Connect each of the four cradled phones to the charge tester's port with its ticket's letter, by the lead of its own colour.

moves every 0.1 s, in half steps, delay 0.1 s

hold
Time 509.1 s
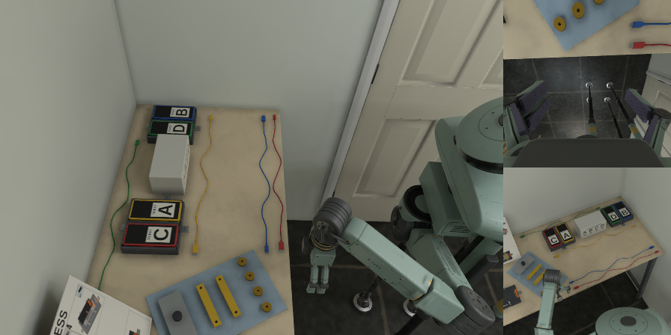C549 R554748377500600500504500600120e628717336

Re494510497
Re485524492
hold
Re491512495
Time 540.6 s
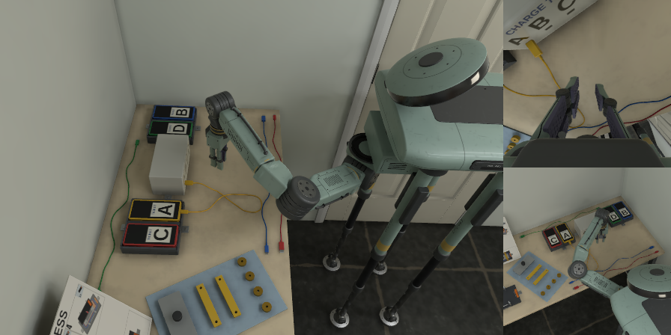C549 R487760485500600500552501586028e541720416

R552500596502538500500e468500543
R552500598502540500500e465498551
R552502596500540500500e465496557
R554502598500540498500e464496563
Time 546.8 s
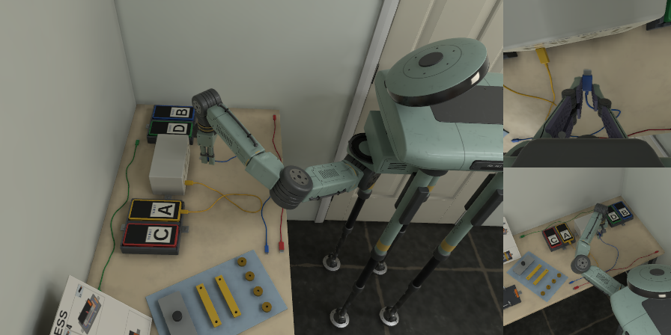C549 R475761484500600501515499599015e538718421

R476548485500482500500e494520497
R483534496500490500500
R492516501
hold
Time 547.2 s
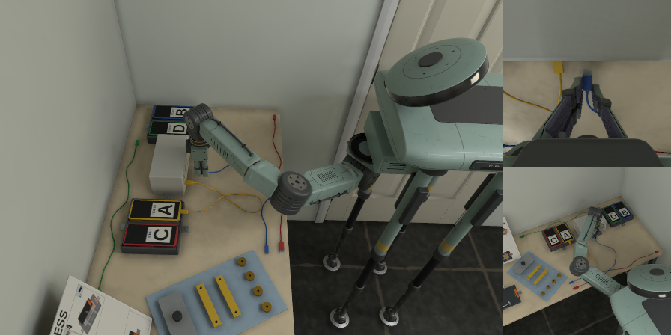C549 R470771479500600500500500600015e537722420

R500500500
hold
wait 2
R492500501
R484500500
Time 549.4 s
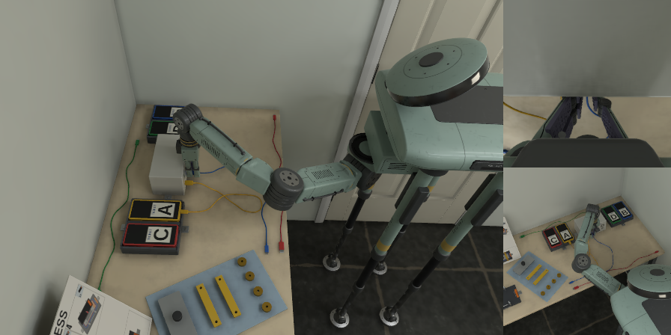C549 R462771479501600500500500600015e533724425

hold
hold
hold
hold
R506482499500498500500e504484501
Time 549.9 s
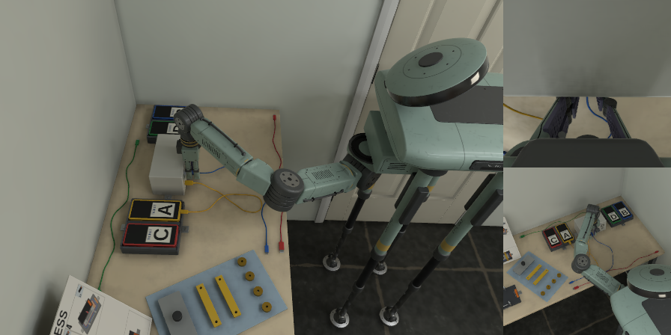C549 R462771479500600500500500600028e533724424

R513464494500496500500e514474496
R527456476500486500500
R541462458500474500496
R551470445500464500500
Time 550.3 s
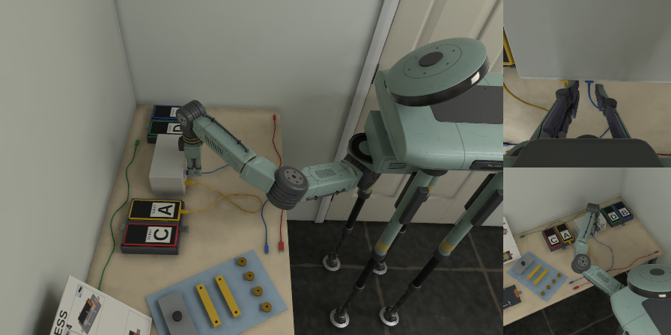C549 R465766477500600500495500600028e536720423

R554480440500462500500
R556486436500460498500e565478447
R558492436500460498500e566482451
R558496437500460498500e559508447
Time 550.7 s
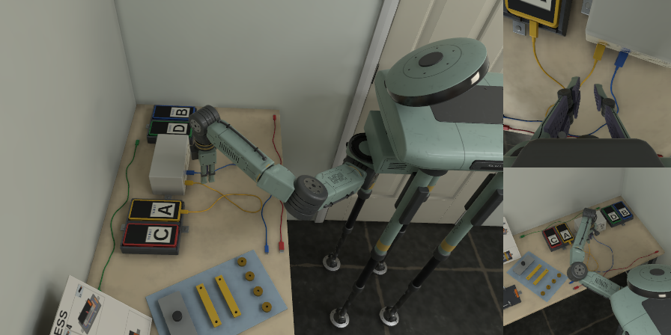C549 R476761465499600500468500595024e548716411

R558498437500460498500e557518448
R558498437500460498500
R560498435500458500500
R558500437500460500500
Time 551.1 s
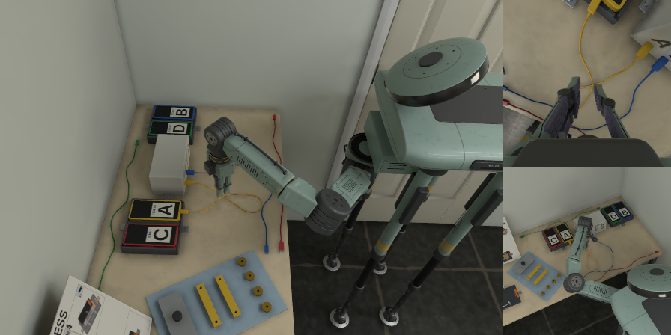C549 R489760451499600500442500582024e562717401

R556502438500460498500
R558502437500460498500e579492473
R560504439502460498500e582492477
R558508439500460498500
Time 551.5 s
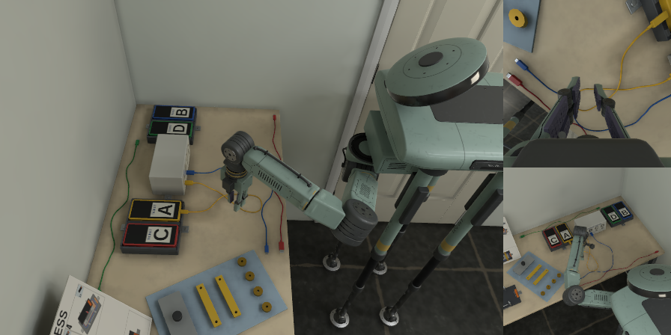C549 R501760438499600500420499561024e578716393

R556512440500460498500
R556514440500460500500
R556518440500460500500
R555522442500460498500e576504496
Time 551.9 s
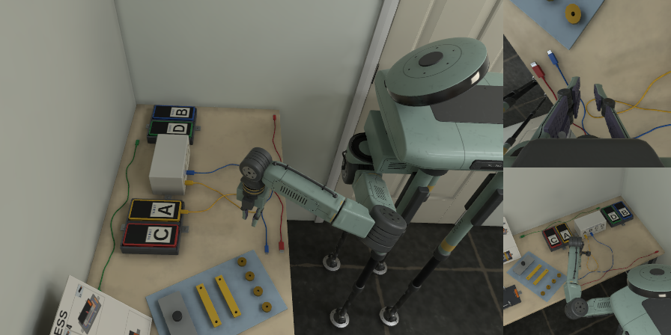C549 R513762425499600500406499535024e596717389

R549524449500462498500e569500501
R539520460500466500500
R526514472500474500500
R514508484500486498500
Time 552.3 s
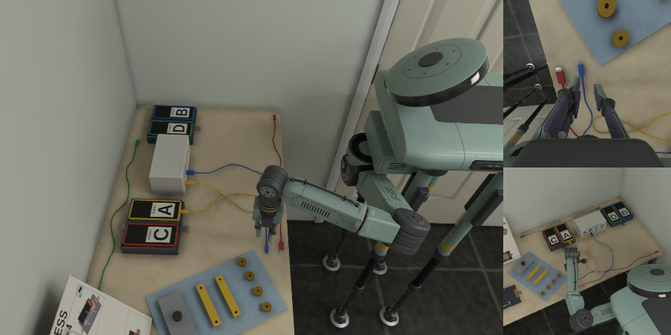C549 R524767415499600500400499508024e610717389

hold
hold
R500500500500500500500
R500504500
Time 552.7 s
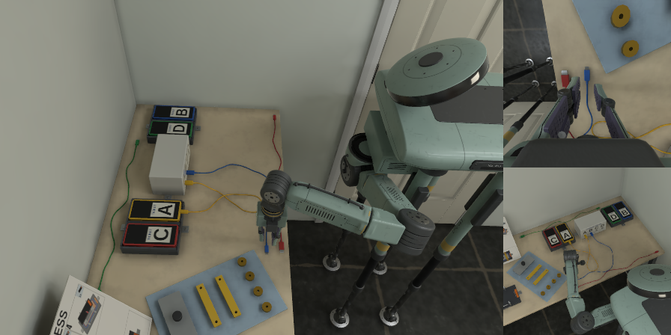C549 R525768413500600500400500502024e612718389

R500518500500498500500
R500536502
R500546502500498500500
R498544500
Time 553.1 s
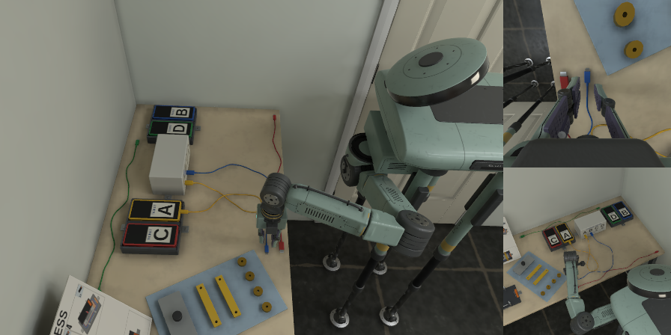C549 R526772413500600500400500501024e612719388

R500534500
R500522500e502502500
R500508500e502496502
hold
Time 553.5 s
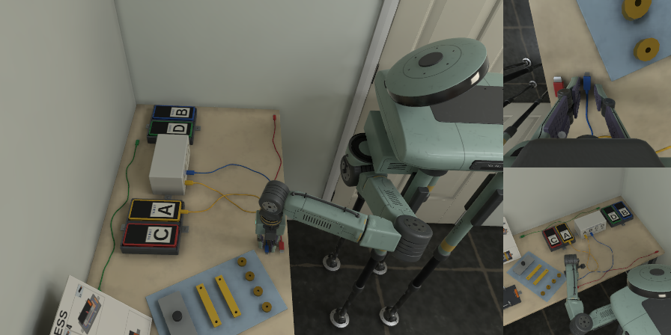C549 R525779413500600500400500500024e612722387

hold
R500504500500500500490
R500504500500500500490
R500504500500500500490
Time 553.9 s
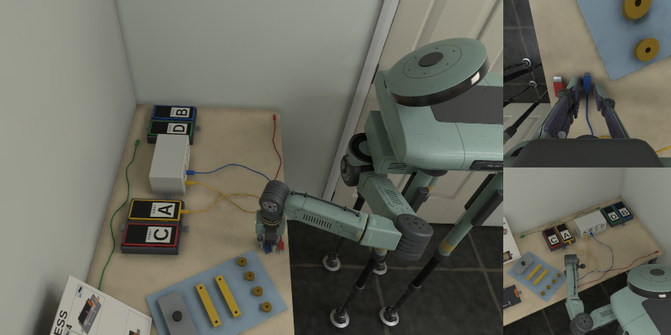C549 R525779413500600500400500500022e612722387

R500504500500500500480
hold
hold
hold
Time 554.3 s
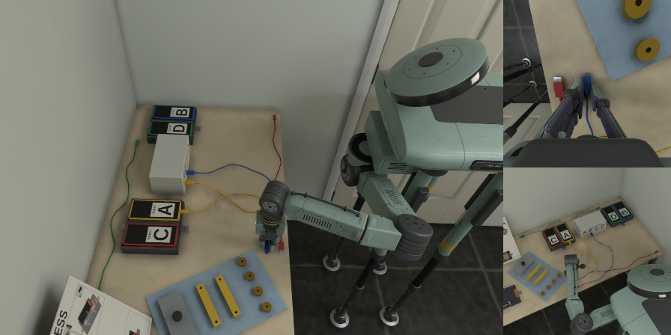C549 R525779413500600500400500500012e612722387

hold
hold
hold
R500484500
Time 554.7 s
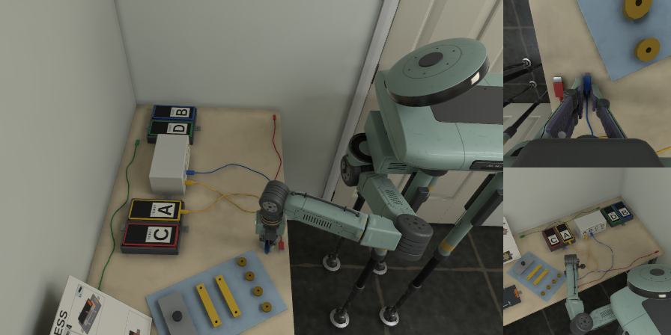C549 R525779413500600500400500500011e612722387

R498464502
R493438509500504500500
R487424520500508500500e474484504
R470432545500512500500e445494499
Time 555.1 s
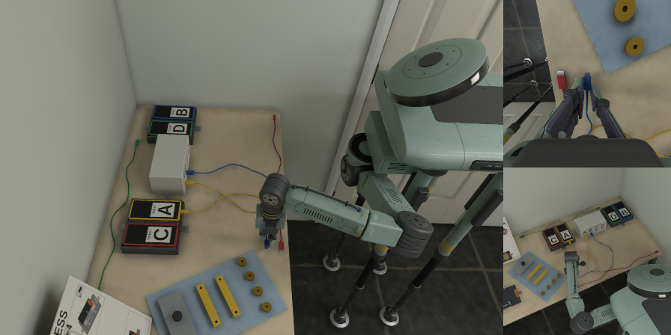C549 R525770414500600500400500502011e612719388

R453450567500514500500e422488505
R441474583500518498500
R438488591500522500500
R438498591500526500500
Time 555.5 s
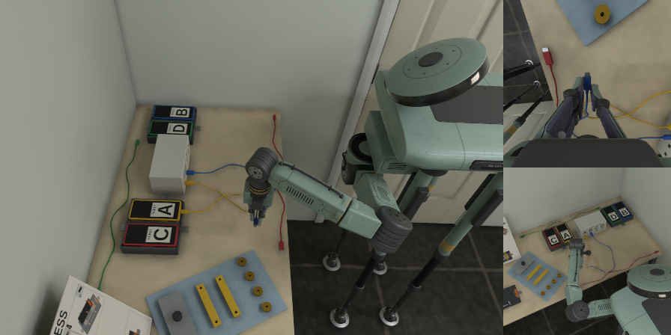C549 R515761428501600500401501513011e597716390

R438500591500530502500e405490527
R438500591500532502500e408490533
R440498591500536502500e408496537
R442498595502538502500e407500543
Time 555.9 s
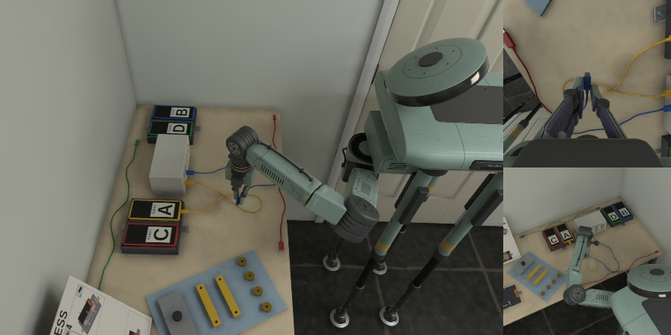C549 R501760448500600500406500535011e577714395

R449498596502538502500e413502546
R453498597500538502500e416502552
R455498599500540500500e417502558
R459500600500540500500e424504561
